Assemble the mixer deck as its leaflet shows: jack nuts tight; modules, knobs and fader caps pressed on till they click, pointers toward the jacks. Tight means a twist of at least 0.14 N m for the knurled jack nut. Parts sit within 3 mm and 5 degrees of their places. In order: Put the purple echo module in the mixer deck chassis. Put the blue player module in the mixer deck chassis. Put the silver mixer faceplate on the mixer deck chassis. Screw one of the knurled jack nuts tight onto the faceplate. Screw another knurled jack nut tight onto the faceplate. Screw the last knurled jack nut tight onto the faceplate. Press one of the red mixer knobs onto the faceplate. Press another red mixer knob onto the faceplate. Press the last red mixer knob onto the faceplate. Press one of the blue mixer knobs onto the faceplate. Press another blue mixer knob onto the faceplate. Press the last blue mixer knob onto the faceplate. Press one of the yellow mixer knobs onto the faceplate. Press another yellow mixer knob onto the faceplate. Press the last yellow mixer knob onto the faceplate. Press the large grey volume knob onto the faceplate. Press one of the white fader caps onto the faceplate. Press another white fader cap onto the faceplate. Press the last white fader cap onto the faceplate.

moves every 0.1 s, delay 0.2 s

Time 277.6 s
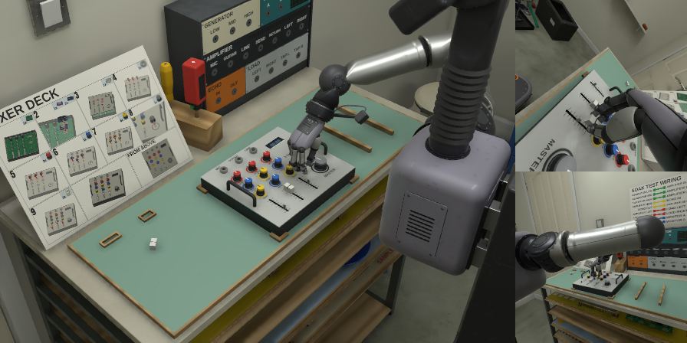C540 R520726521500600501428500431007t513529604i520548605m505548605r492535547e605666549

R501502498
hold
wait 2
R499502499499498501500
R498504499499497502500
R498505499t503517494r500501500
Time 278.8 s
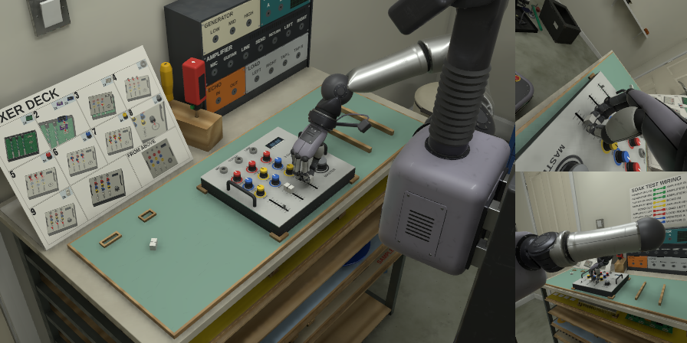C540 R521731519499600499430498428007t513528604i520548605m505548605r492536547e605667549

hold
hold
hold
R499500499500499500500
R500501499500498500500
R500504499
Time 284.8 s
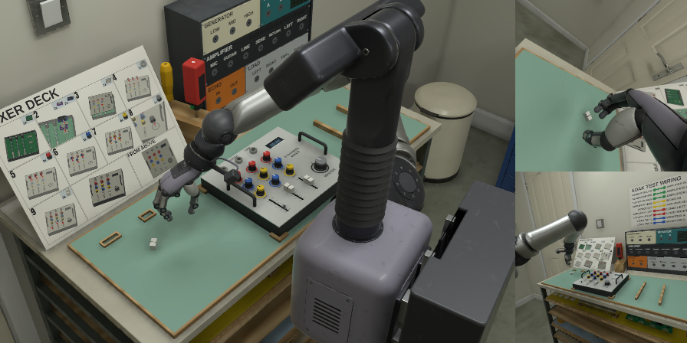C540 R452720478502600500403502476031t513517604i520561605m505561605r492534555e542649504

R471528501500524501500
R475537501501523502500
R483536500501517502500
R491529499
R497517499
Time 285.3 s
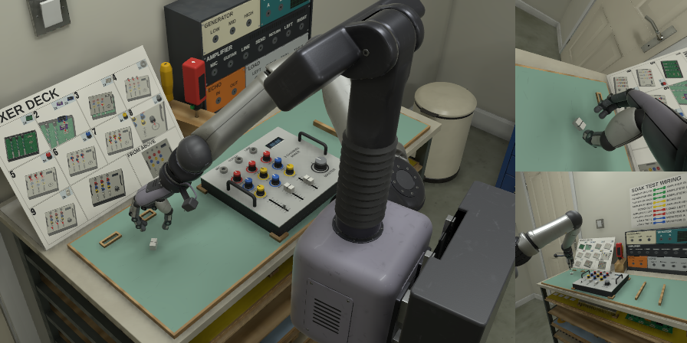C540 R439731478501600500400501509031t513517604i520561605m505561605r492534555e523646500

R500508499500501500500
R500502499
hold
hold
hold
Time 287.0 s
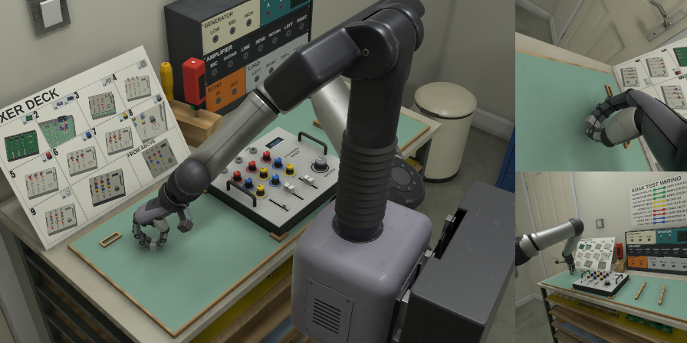C540 R438741479500600500401500513013t513525604i520551605m506549605r492534555e518655501

Rt500503499i500499499m500499499
R500500499t501510497i499497498m499496497r500500499
Rt502517495i499495498m499493497r500500497
R500495499t502517494i499493497m499493496
R501486499i498492497m500492497
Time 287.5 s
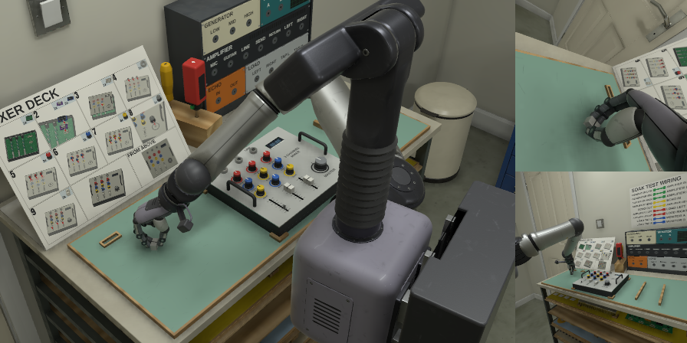C540 R438741479500600500401501513009t512526604i520547605m505547605r492534555e518655501

R508472501501497500500t501515495m500492496r500500498
R520458504500491500500r500500498e533471501
R537455510500484500500i499492497r500500498
R555463515500478500500
R568477519500474500500r500500498e585501510
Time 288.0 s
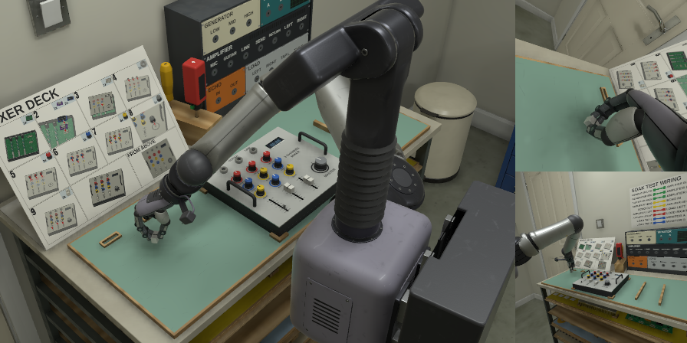C540 R439736479500600500401500511007t513527604i519547605m506547605r492534551e522649501

R575488520500472500500
R577495519499471500500
R575499517499471500500r500501499
R573501515499471500500
R574503515499470500500e570607470
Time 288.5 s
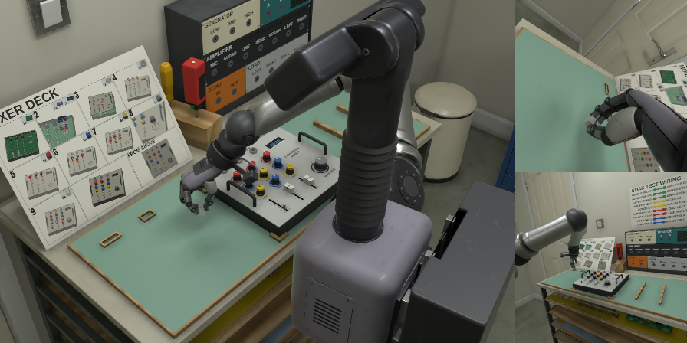C540 R466724488500600501403501477007t513527604i520547605m506547605r492534549e556651504

R573505516499471499500r500501499e553596462
R570507517500474499500
R559509515500479498500
R542510511500485498500
R525509507500491498500
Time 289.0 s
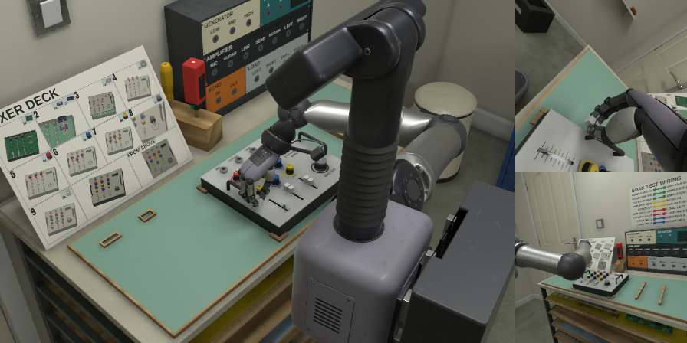C540 R495725495499600500419499441007t513527604i520547605m506547605r492536547e584689493

R512506503
hold
hold
R500500500
R500500500
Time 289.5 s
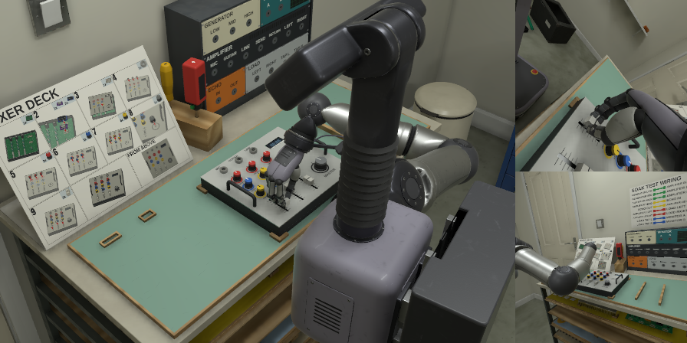C540 R506728498500600500428500431007t513527604i520547605m506547605r492536547e588696488

hold
R499501499500496500500
R499502499499492501500
R499504499499491502500
R499506500
R499506499
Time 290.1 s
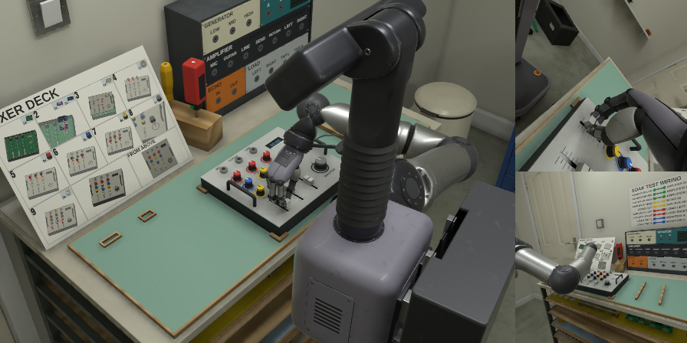C540 R507729498500600500430500428007t513527604i520547605m506547605r492536547e588695488

R499505499
R499504499
hold
hold
hold
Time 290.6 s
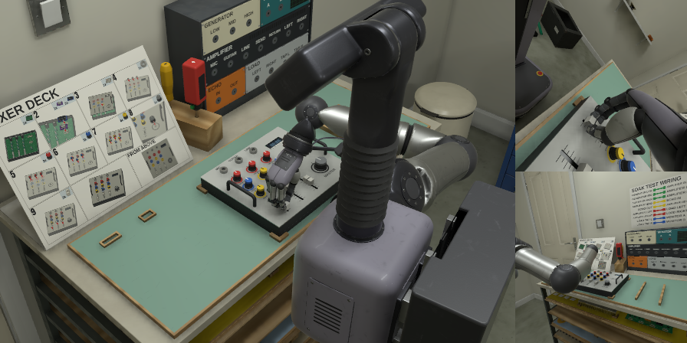C540 R506731498498600499434498425007t513527604i520547605m506546605r492536547e587695489

R500500499
R500501500500499500500
R500505500
R500508500
R499509499
R499510499
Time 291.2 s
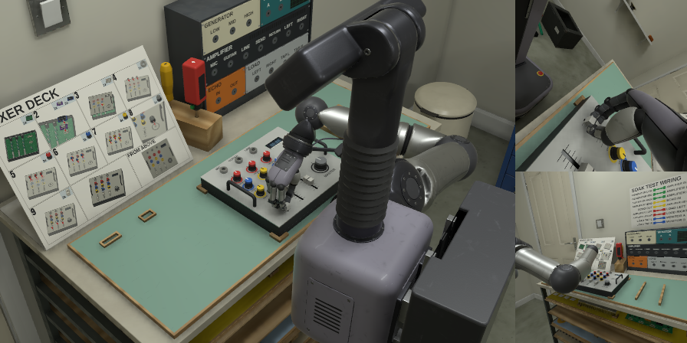C540 R507732498498600499435498424007t513527604i520547605m506546605r492536547e587695489

R499510500e500504498
R500508500
R500501500
R500495500
R499495500
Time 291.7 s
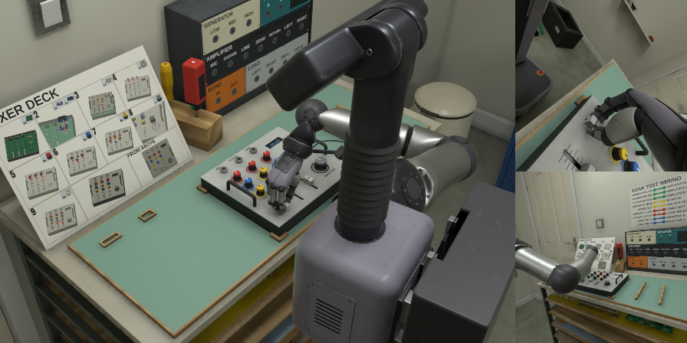C540 R507733498498600499435498424007t512527604i520546605m506546604r492536547e587695489

hold
R499497499
R499497499
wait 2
R499499499t501508498i499496499m499496498
R499498499t499500500i500499500m500499500
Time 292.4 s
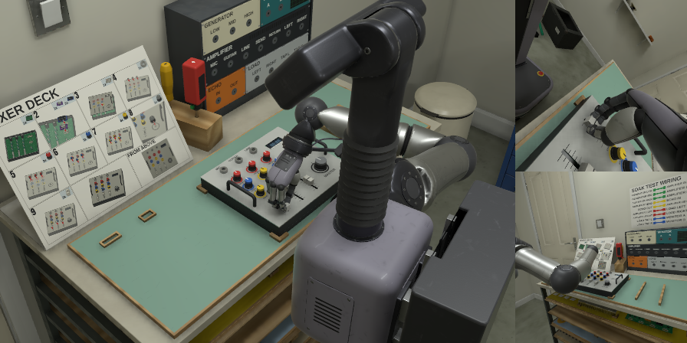C540 R507732498498600499435498424007t513527604i520547605m506546605r492536547e587695489

R500492499t500499500i500501500m500502500
R500482499t500498500i500503500m500503500
R500469500t500497500i500504500m500504500
R499458500t500493500i500510500m500510500r500499502
R499451500t500493500i500511500m500511500r500499504e493492509
R499449499m500509500r500499505
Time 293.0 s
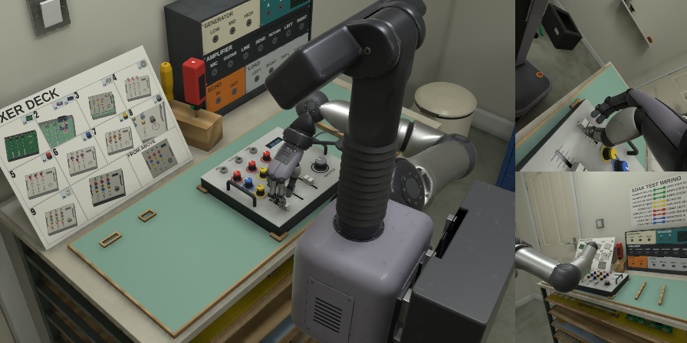C540 R507726498498600499435498424015t512523604i520551605m506551605r492536547e587694489

R499456499t500498500r500499505
R500467499r500499504
R500480499
hold
Rr500500501
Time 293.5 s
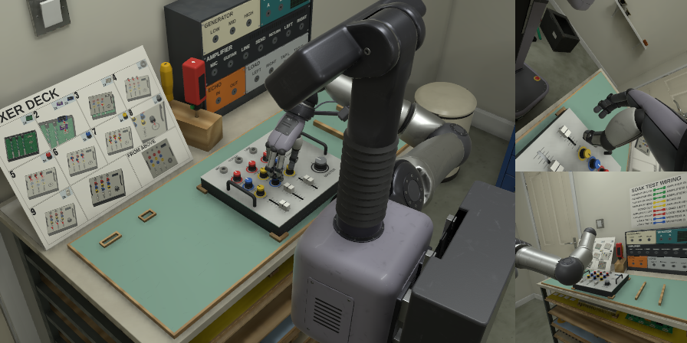C540 R506708498498600499435498424031t512517604i520561605m506561605r492534554e585690493

hold
hold
R499500499
hold
hold
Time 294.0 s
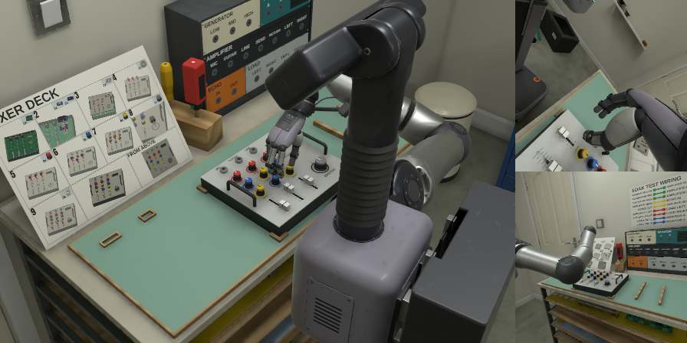C540 R507707498498600499435498424031t512517604i520561605m506561605r492533555e584689493

hold
hold
hold
hold
hold
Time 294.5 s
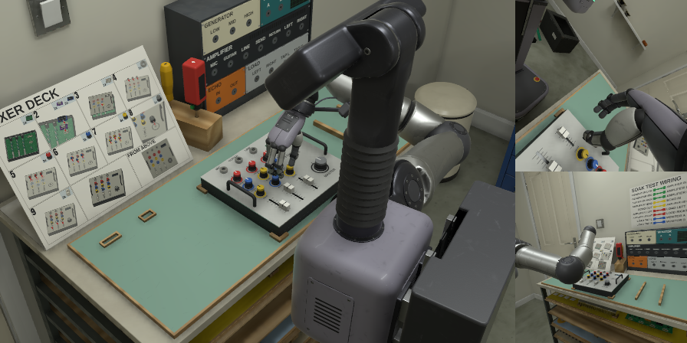C540 R507707498498600499435498424031t512517604i520561605m506561605r492533555e584689493

done
